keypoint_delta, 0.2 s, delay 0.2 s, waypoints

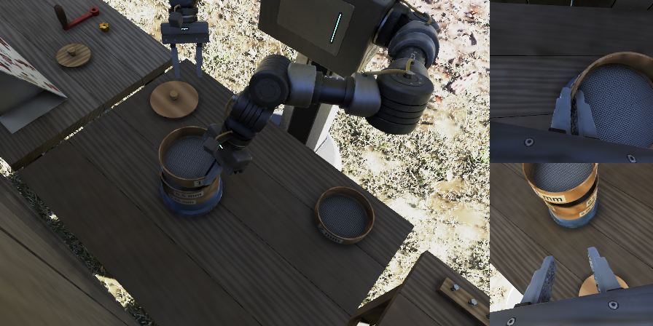R -92 705 688, 7 84 -54, -99 0 -14, 44. L -32 767 421, -43 85 -30, -56 0 83, 5. Camera 1763, 6 85 52, 100 -7 0

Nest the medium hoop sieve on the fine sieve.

R501501500499499499499499500 L494506498502498497497499504
